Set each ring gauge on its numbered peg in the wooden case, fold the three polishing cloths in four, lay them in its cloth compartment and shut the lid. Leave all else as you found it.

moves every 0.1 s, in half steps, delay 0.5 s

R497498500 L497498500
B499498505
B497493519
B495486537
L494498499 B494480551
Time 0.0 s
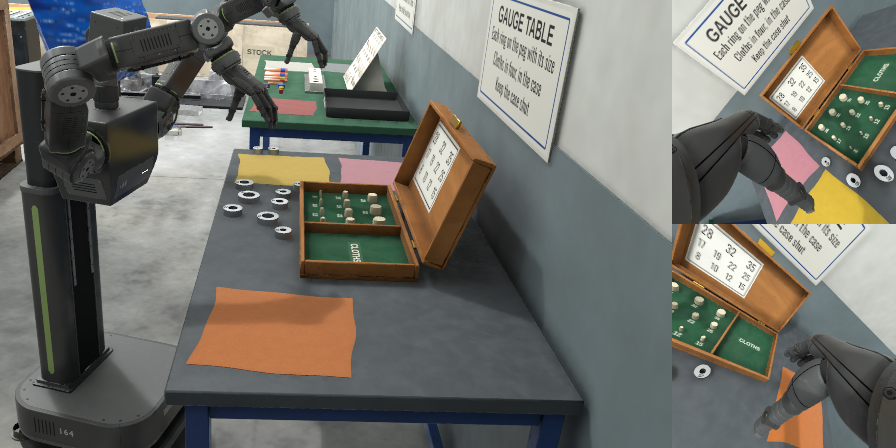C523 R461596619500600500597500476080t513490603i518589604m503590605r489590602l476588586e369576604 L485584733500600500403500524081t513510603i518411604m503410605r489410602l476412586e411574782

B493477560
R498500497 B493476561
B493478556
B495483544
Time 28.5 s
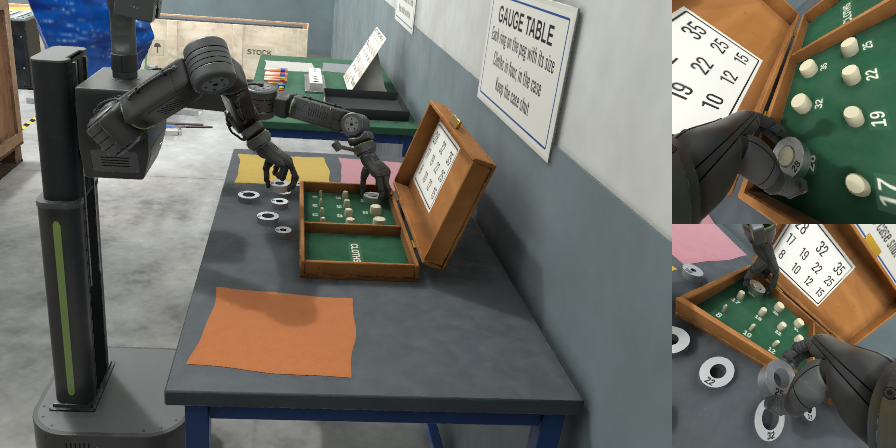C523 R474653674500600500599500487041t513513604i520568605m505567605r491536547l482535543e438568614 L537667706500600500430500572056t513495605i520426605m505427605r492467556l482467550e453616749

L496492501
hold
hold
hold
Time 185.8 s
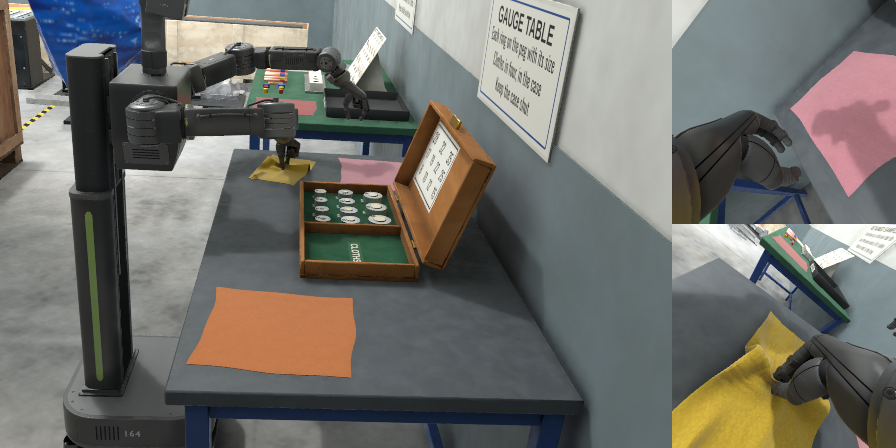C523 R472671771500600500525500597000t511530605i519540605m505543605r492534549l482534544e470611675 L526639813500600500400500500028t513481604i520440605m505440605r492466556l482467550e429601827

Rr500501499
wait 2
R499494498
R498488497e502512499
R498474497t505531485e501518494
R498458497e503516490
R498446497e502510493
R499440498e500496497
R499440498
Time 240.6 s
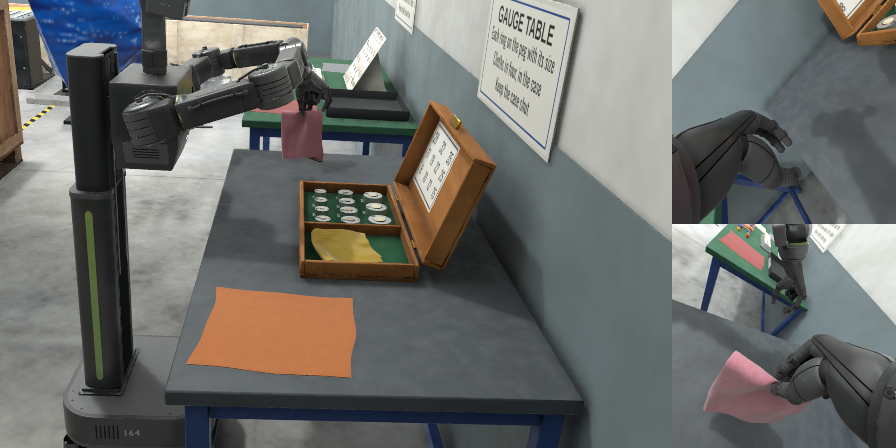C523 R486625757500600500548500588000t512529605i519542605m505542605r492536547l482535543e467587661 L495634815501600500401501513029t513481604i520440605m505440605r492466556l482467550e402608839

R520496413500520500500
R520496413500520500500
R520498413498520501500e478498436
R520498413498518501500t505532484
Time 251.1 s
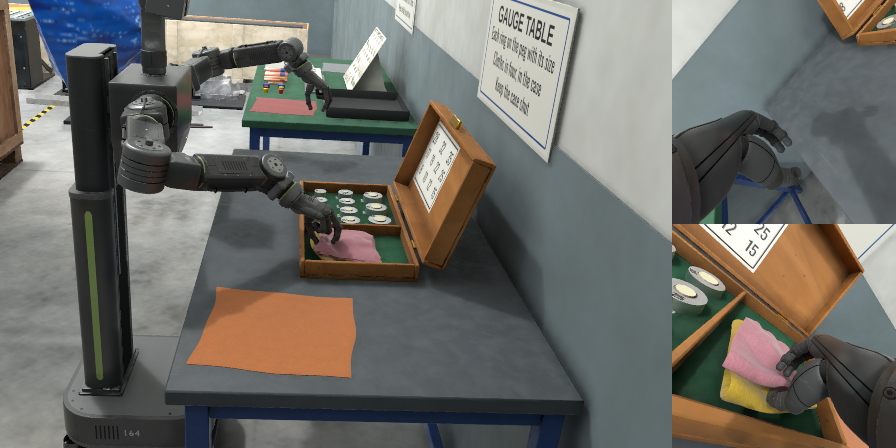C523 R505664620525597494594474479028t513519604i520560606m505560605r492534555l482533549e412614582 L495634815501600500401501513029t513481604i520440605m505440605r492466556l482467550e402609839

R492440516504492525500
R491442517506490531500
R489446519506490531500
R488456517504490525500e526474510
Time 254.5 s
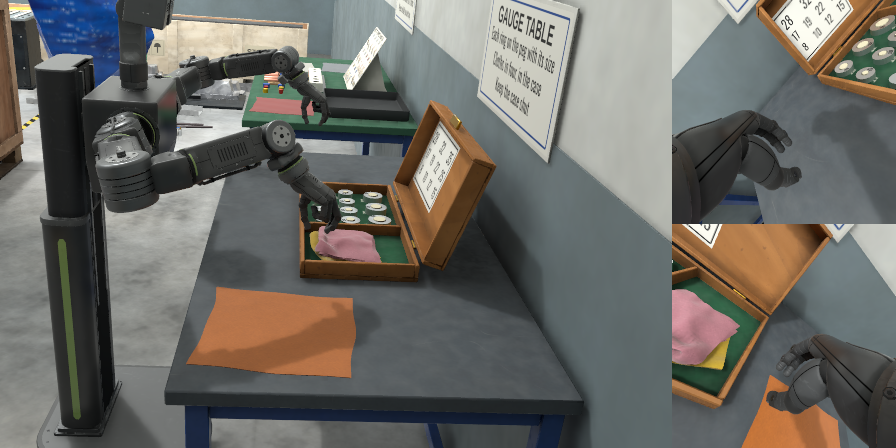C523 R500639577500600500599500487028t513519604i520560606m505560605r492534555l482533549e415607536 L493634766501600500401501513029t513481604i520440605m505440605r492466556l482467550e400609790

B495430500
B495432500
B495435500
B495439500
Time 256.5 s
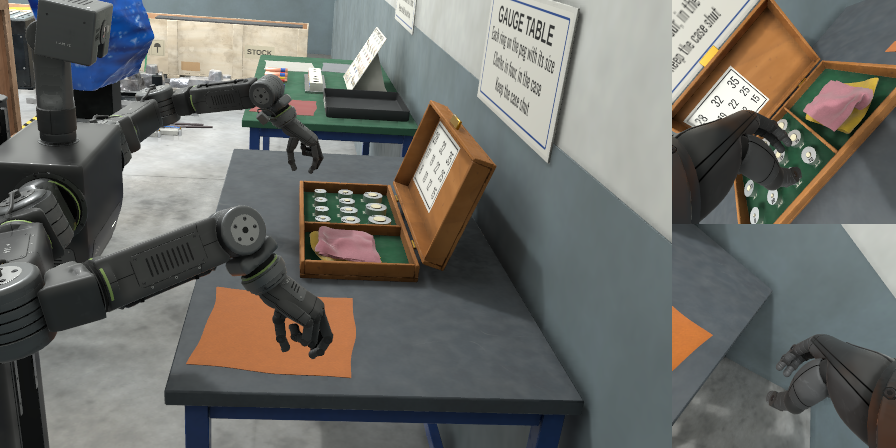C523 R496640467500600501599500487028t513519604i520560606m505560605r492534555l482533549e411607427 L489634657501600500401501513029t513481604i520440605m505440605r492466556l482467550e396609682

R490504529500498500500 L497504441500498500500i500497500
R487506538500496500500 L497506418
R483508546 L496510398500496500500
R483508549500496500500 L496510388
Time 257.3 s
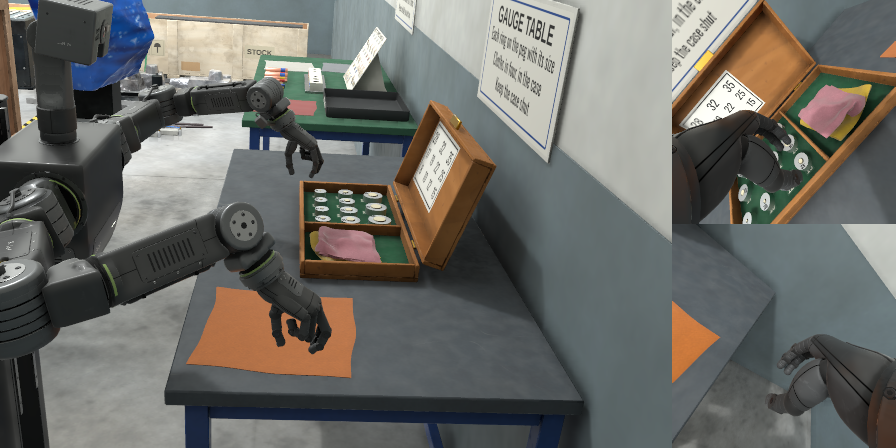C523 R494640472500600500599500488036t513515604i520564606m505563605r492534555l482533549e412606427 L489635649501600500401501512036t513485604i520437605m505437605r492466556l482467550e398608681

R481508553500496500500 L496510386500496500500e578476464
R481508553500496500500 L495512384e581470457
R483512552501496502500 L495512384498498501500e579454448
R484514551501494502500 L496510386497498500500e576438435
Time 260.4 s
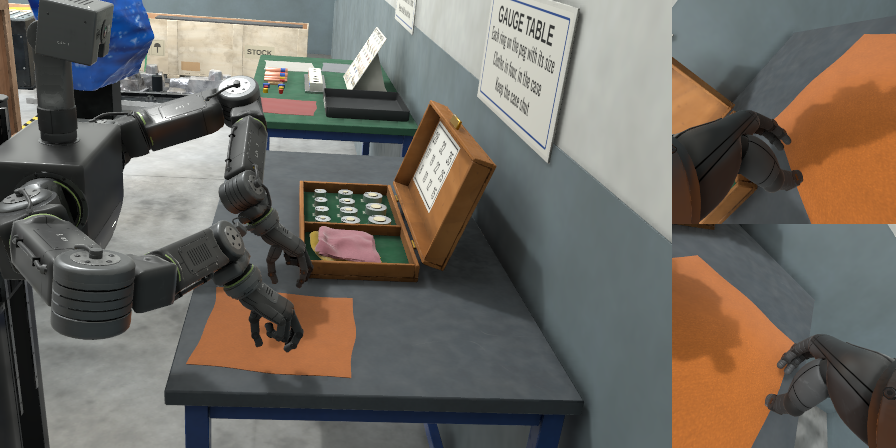C523 R484663506500600500600500495036t513515604i520564606m505564605r492534555l482533549e432605437 L486663564500600501400500505036t513485604i520437605m505436605r492466556l482467550e452591635

R498530501 L497530502
R498524501 L498524501
R498516501 L498518501
R498508501
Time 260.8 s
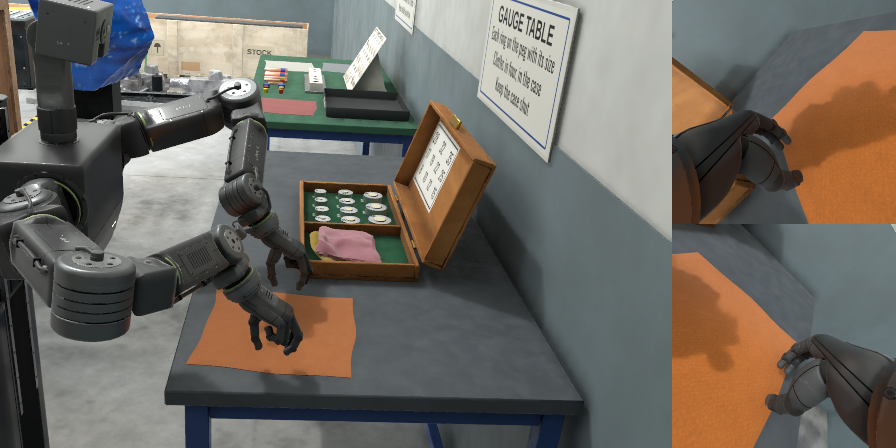C523 R484665506499600500600501495036t513515604i520564606m505564605r492534555l482533549e432606437 L486665564500600501400500505036t513485604i520437605m505436605r492466556l482467550e453592635

hold
hold
hold
R497500500 L498500501
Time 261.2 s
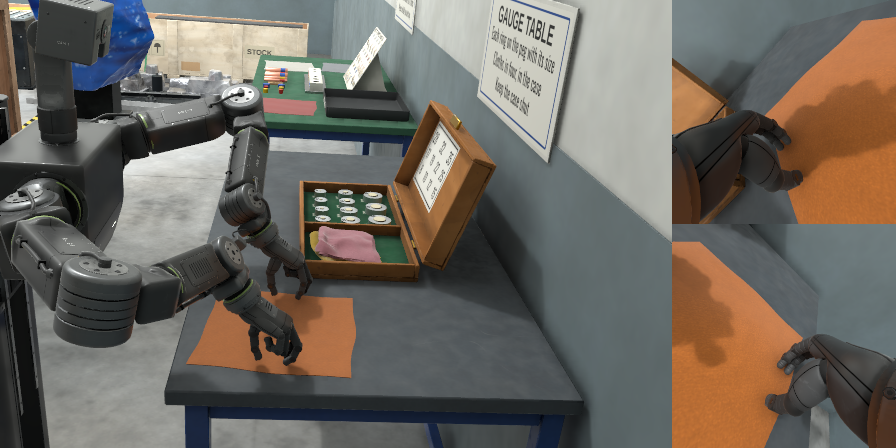C523 R484670506499600500600501495036t513515604i520564606m505564605r492534555l482533549e433608438 L486670564500600501400500505036t513485604i520437605m505436605r492466556l482467550e454596634

R497502500 L498502501
R498504501 L498504501
R498504501 L497504502
R498506501 L497506502
hold
L498504501
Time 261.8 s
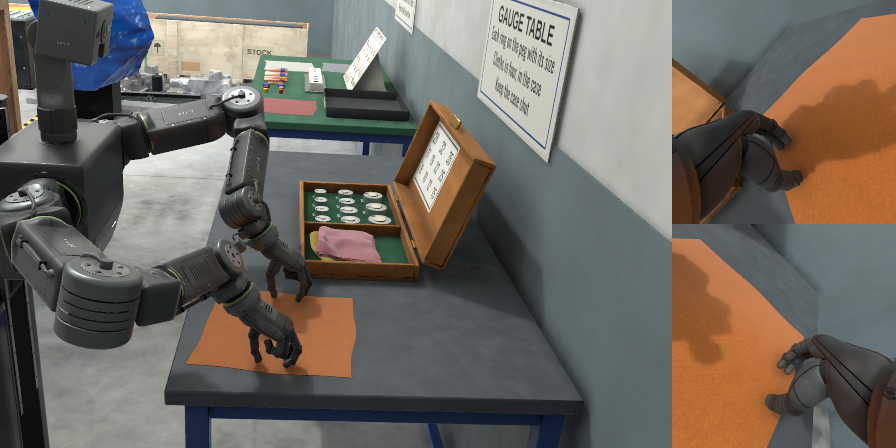C523 R484671506500600500600500495036t513515604i520564606m505564605r492534555l482533549e433608438 L487671564500600501400500505036t513485604i520437605m505436605r492466556l482467550e454597634

hold
hold
hold
Rt500505500i500495500m500496500 Lt500495500i500505500m500505500
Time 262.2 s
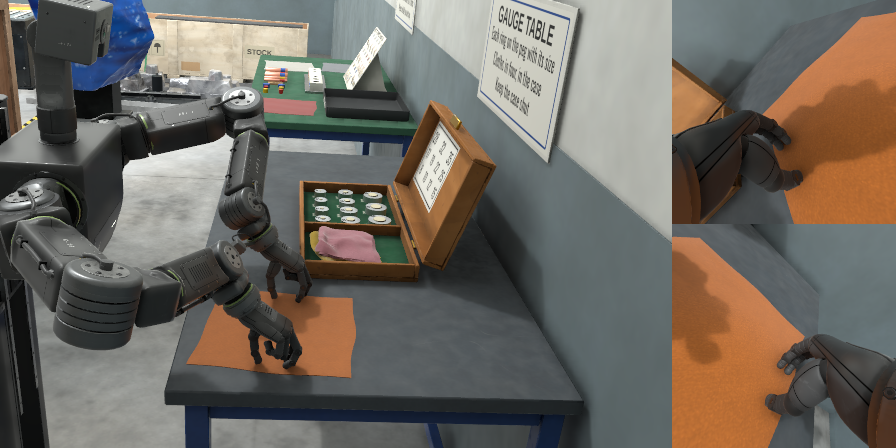C523 R484672506500600500600500495036t513515604i520564606m505563605r492534555l482533549e433609438 L486672564500600501400500505036t513485604i520436605m505436605r492466556l482467550e454597634

hold
Rt500505500i500494500m500496500 Li500505500
Rt500504500i500494500m500496500 Lt500496500i500505500m500505500
Rt500504500i500494500m500496500 Lt500496500i500505500
Rt500504500i500494499m500496500 Li500505500m500504500
Rt500504500i500494499m500496500 Lt500496500i500505500m500505500
Rt500504500i500494500m500496500 Lt500496500i500506500
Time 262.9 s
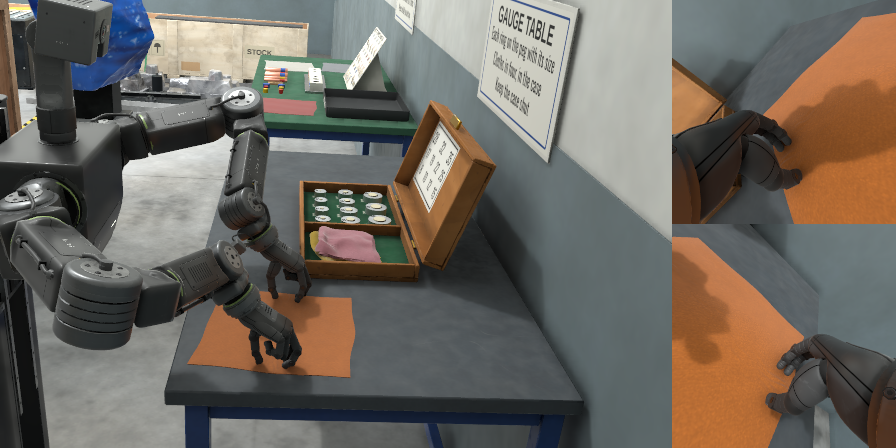C523 R484672506500600500600500495031t513517604i520561606m505561605r492534555l482533549e434609438 L487672564500600500400500505031t513482604i520439605m505439605r492466556l482467550e454597634

R498502501t500504500m500496500 Lt500496500i500506500m500505500
Rt500505500i500496500m500496500 Lt500496500i500506500m500505500
R498504501t500505500i500495500m500496501 Lt500495500i500506500m500505500
Rt500505500i500495500m500496501 Lt500495500i500506500m500505500
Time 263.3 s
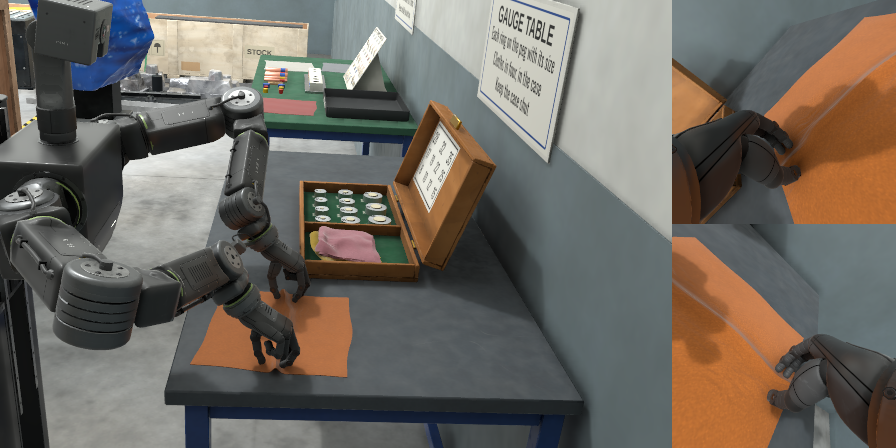C523 R484672506500600500600500495021t513521604i520555605m505556605r492534555l482533549e434609438 L487672564500600500400500505022t513479604i520445605m505444605r492466556l482467550e454597634

Rt500506500i500495500m500495500 Lt500495500i500506500m500505500
Rt500506500i500494500m500495500 Lt500495500i500506499m500505500
Rt500507500i500494500m500495500 Lt500495500i499506498m500505500
Rt500508499i500494498m500494499 Lt500494500m500505500
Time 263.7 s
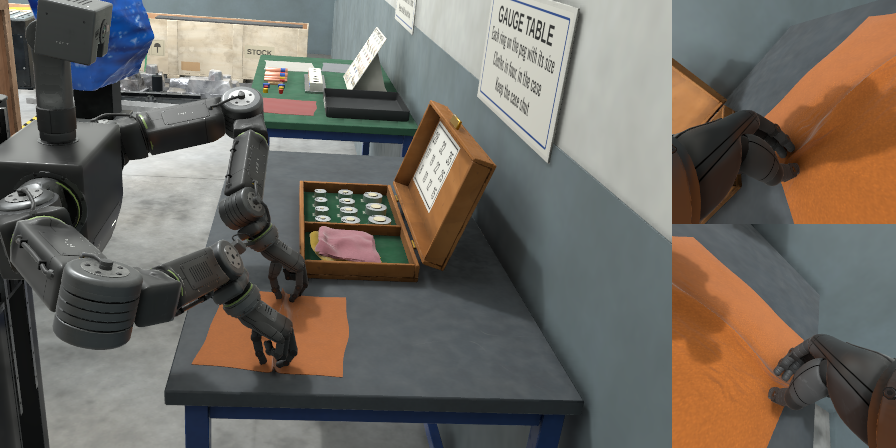C523 R484672506500600500600500495014t513524605i520550605m505551605r492534555l482533549e434609438 L487672564500600500400500505013t513475605i520450606m505450605r492466556l482467550e454597634

Rt500504499m500494499 L498504501t500498500i499504499m500506500
Ri499498499m500493499 Lt500490497i498504499m499504498
Rt501514496i498496498m499495497 Lt501478491i496510496m498509494r500500498l500500498
R497504500t502526491i497492497m499492495r500500498l501500499 Lt503467484i494515493m498513491
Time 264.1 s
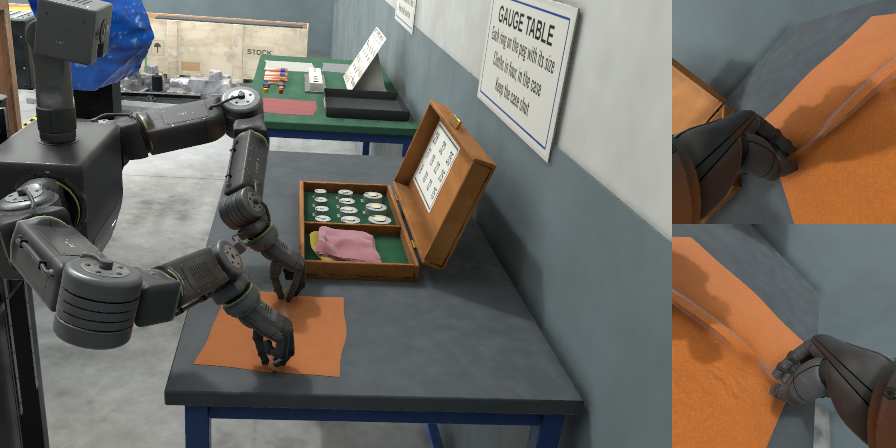C523 R484672506500600500600500495005t512528605i520545606m505546606r492534555l482533549e434609438 L487672564500600500400500505002t513471605i521457606m505455605r492466556l482467550e454597634

Rt504536484i495487494m498488491l501500498 Lt504466483i495516492m499514491r500500497l501500498
Rt505536482i495486493m498487491r500500498 Ll501499498
Ri494486493r500500498l500500498 Lt504468484r500500498
Rt505534483r500500498l500500498 Lr500500498l500500498
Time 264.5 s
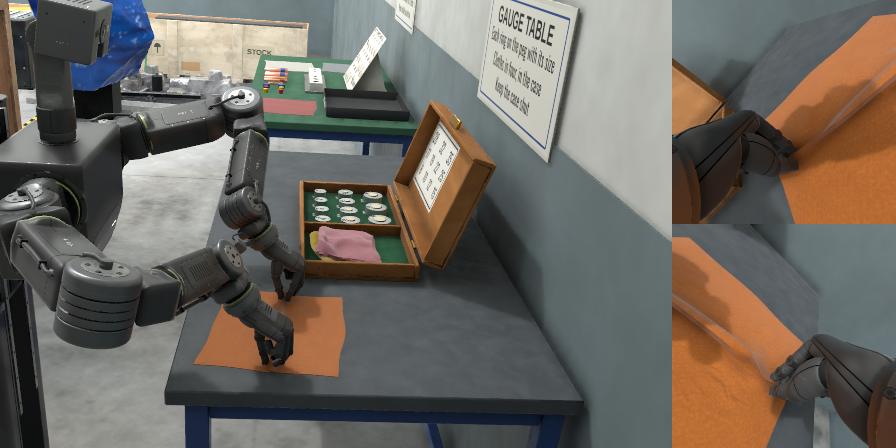C523 R484671506500600500600500495002t512526606i520540605m506542606r492534555l482533549e434609438 L487671564500600500400500505000t513471606i520458606m505459606r492466556l482467550e454597634

Rr500500498 Lr500500498l500500498
Rr500500498l500500498 Lr500500498
Rr500500498 Lr500500498l500500498
Rr500500498l500501498 L498506501r500500498
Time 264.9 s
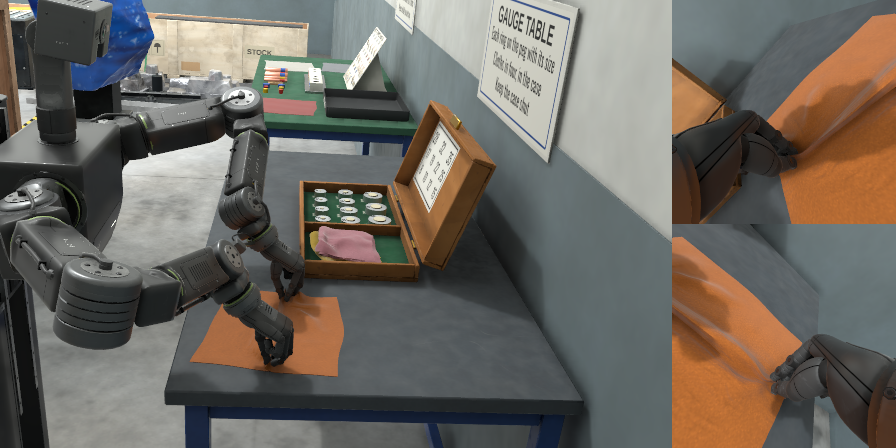C523 R484671506500600500600500495000t512531605i521540605m506541605r492534553l483533548e434609438 L486672564500600500400500505000t513468605i520459605m505459605r492466553l483467548e454597634

Rr500500498 Lr500499498l500499498
Rr500501498 L498504501
Rl500501499
Lr499499499l500499500
Rr499501499l500501499
Ll500499500
Lr500499499
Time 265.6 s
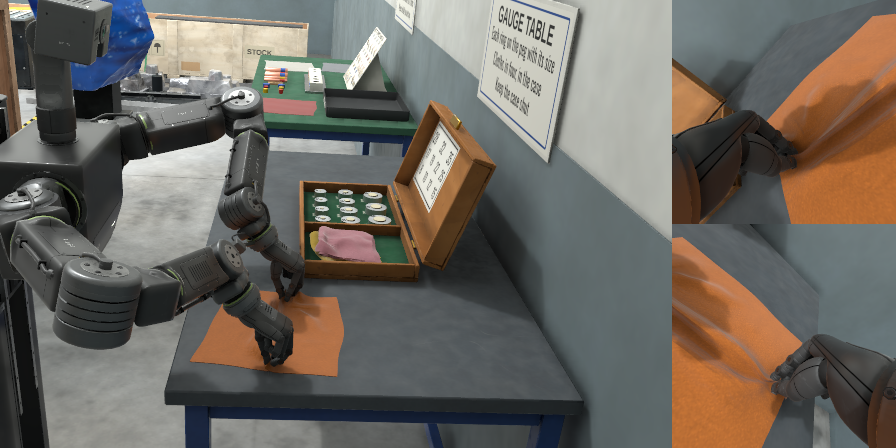C523 R484671506500600500600500495000t512531605i520540605m505542605r492534549l482534544e434609438 L486672564500600500400500505000t513468605i520458605m506459605r492465548l482466543e454597634

L500506503
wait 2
R498498501 L500498503
R500488500499498498500 L501490502
R501470502 L501474502
R503452500m498487492 L501458502499498498500
R504440502 L501448502
R508436504 L504444502
R517436505500498500500 L510444503e488468504
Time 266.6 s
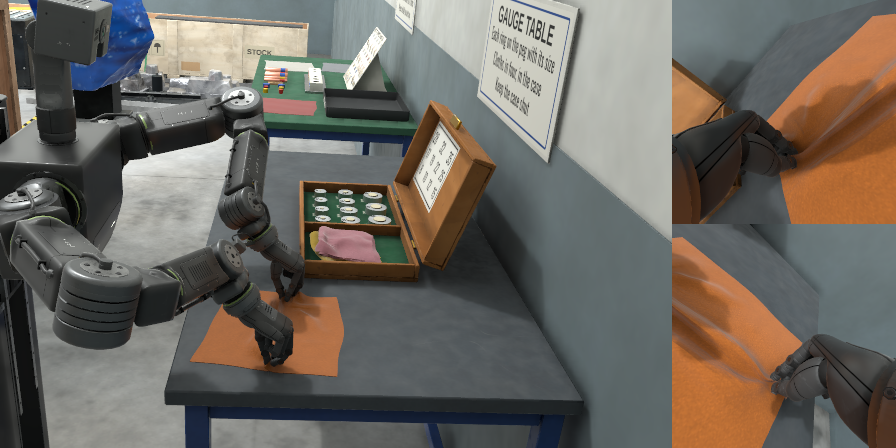C523 R484671506500600500600500495000t512531605i520541605m505542605r491536547l482535543e434609438 L486672564500600500400500505000t513468605i520459605m506459605r491464547l482465543e454597634

R524440504 L514444502e488468504
R531442504500494500500 L518446504500498500500e488468501
R535446505500494500500 L521446504500496500500e488464497
R538446506500494500500 L524448504500494500500e485454491
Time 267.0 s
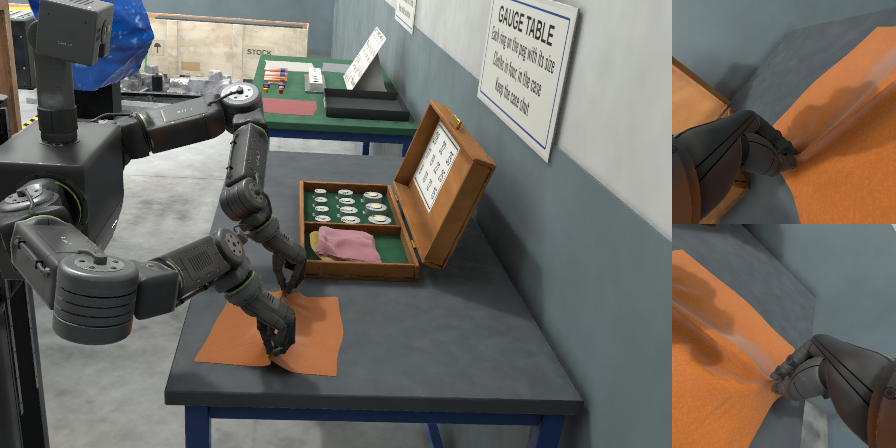C523 R485665506501600500600499496000t512531605i521541605m506542605r491536547l482535543e433606438 L487666564500600500400500504000t513468605i520459605m506459605r491464547l482465543e453594635

R539450505500494500500 L527450505500494500500e487458490
R541450503499494498500 L527450505499494498500e489470493
R542452505499494498500 L528452506e492480496
R546456507499494498500 L531452506500494500500
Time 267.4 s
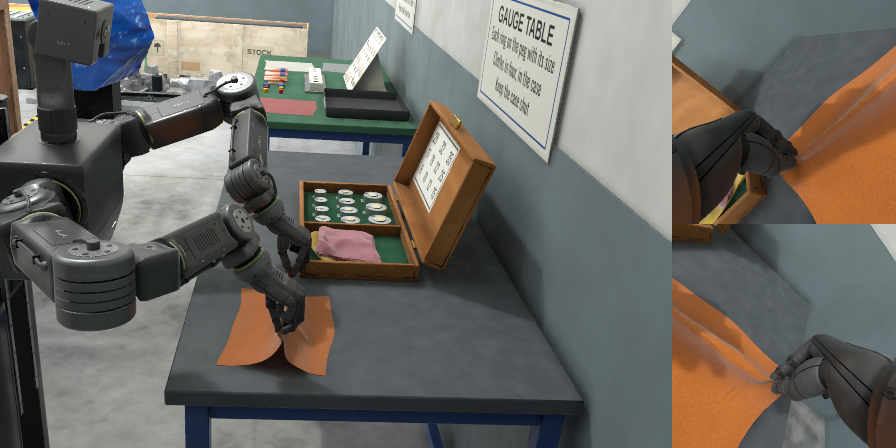C523 R489654507500600500600500497000t512531605i521541605m506542605r491536547l482535543e433602438 L490656564500600500400500503000t513468605i520459605m506459605r491464547l482465543e451589636

R550460509500494500500 L533454507500494500500
R553468509500494500500 L539462507500492500500
R557478508500492500500 L545468508500492500500
R560486508500492497500 L549478510500492500500
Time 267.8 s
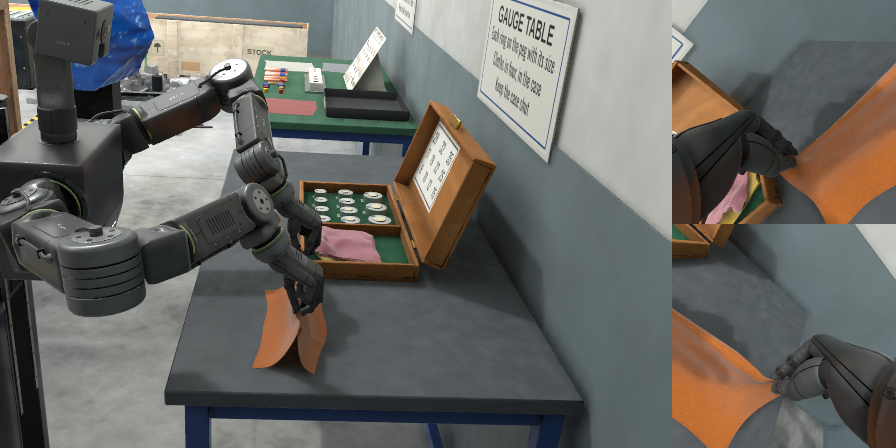C523 R496645507500600500600500501000t512532605i521541605m506542605r491536547l482535543e435598441 L494647564500600500400500500000t513467605i520459605m506459605r491464547l482465543e449581635

R561494510500492497500 L550486509499492498500
R561498510500492497500e533498535 L551494510500492497500
R561502510499492498500e531498536 L553500512500492497500
R560504511499492498500 L553502512500492500500
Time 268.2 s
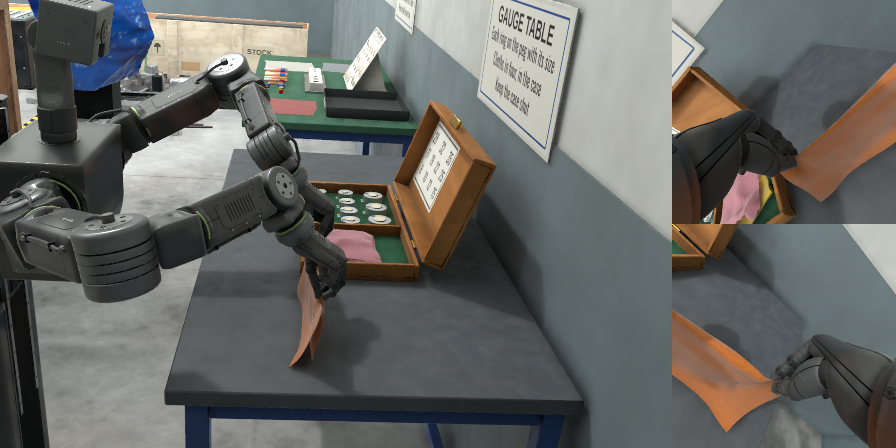C523 R506637508500600500600501505000t512532605i521541605m506542605r491536547l482535543e440595446 L502639565500600500400500495000t513467605i520459605m506459605r491464547l482465543e448579633

R556504509500494497500 L549504510500492500500e514512476
R545504508502494499500 L537504509499492498500
R529502505 L525502506
R514500504 L511500504
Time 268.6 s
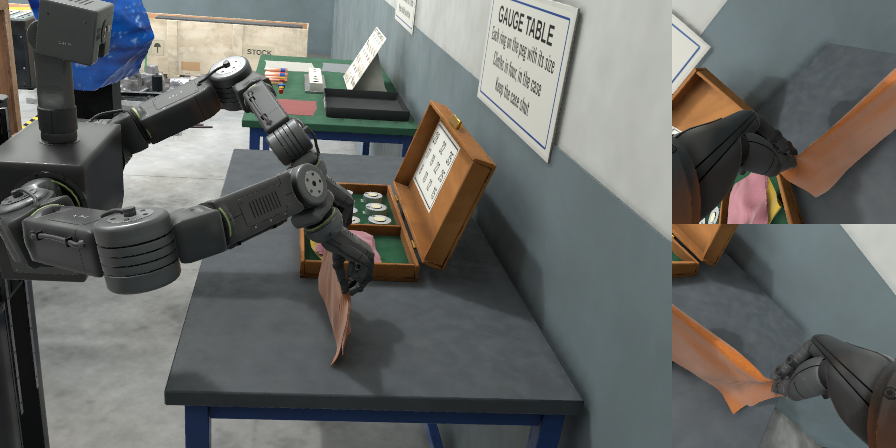C523 R516636510500600500600500510000t512532605i521541605m506542605r491536547l482535543e444595450 L510637567500600500400500491000t513467605i520459605m506459605r491464547l482465543e450580631

hold
R498498501499500498500
hold
hold
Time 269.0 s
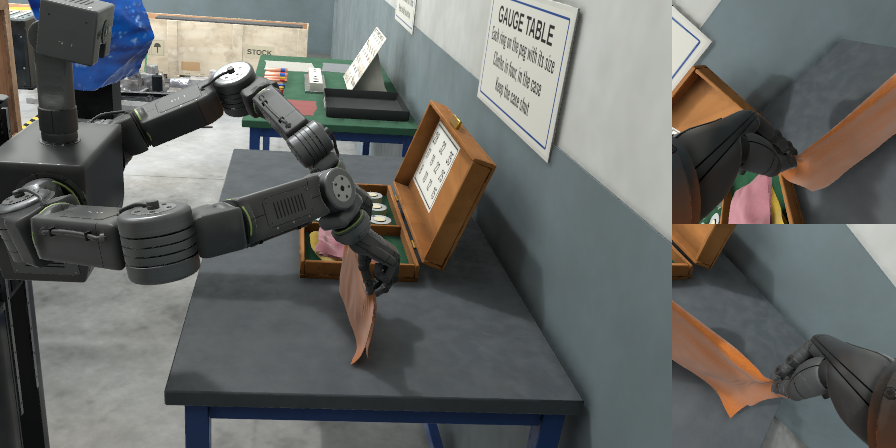C523 R527637512500600500599500514000t512532605i521541605m506542605r491536547l482535543e449595455 L519637568499600500401499486000t513467605i520459605m506459605r491464547l482465543e452582627

hold
hold
hold
hold
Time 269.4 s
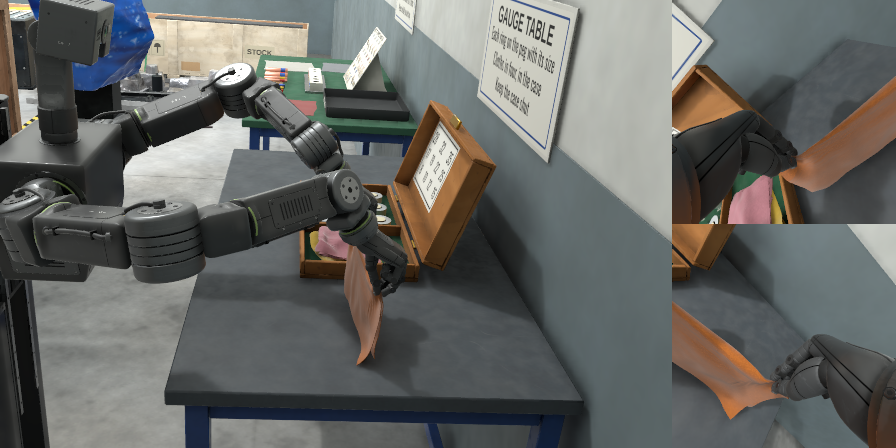C523 R529637512500600500599500515000t512532605i521541605m506542605r491536547l482535543e450595457 L521637569500600499401500485000t513467605i520459605m506459605r491464547l482465543e452583627

hold
hold
hold
hold
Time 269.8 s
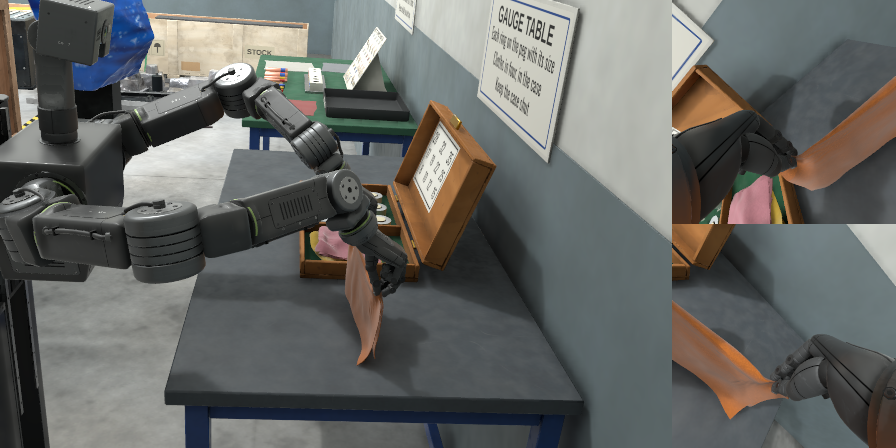C523 R529637512500600500599500515000t512532605i521541605m506542605r491536547l482535543e450595457 L521638568500600499401500485000t513467605i520459605m506459605r491464547l482465543e452583627

hold
hold
hold
hold
